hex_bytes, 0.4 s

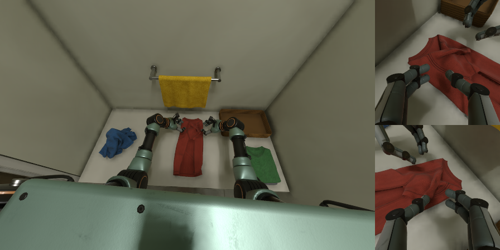R 114 710 442, -55 73 41, 48 -12 87, 30, tips 0 -24 146, 12 23 146, -12 23 146. L -36 721 462, 58 73 35, 48 4 -87, 30, tips 0 24 146, 12 -23 146, -12 -23 146. Base. Head 5 57. Camera 790, 0 84 54, 100 0 0

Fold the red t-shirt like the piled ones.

85E8D893B87D8858DAC338008008008008008008008008008937188B084882C7ADC2A800800800800800800800800800800800800800800
